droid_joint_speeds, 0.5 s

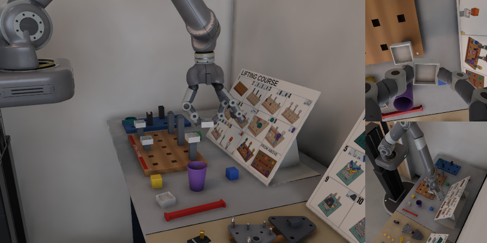R joints -18 35 -27 117 20 36 -27, 547 -51 960, 5 -2 -100, 97 -22 5, 31, tips 0 -29 175, 30 95 176, 0 25 177, -30 102 173. Torso joints 861. Base. Camera 165 -952 1282, 30 90 -32, 95 -32 -1

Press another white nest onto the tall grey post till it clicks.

[-0.54, -0.07, -0.02, 0.08, -0.04, -0.01, 0.31, 0.89, 0.000, 0.000, 0.000, 0.000, 0.000, 0.000, 0.000, 0.000, 0.000, 0.000, -0.014, 0.006, 0.000, 0.000, 0.000, 0.000]
